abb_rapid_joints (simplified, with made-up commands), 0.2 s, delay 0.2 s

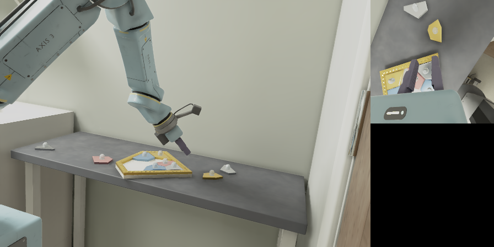R joints 59 36 41 121 -120 43 -73, 514 -300 82, 40 -51 -76, -79 -62 0, 28. Torso joints 424. Camera -265 -555 329, 93 31 -20, 34 -94 9
MoveAbsJ [59.2,35.9,40.9,120.7,-120.3,43.3,-72.6], v10, fine, tool0;
g_MoveTo 28.4;
Set_torso [424.4];

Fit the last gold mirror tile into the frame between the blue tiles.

MoveAbsJ [65.9,40.1,40.1,113.7,-123.4,25.4,-82.8], v150, fine, tool0;
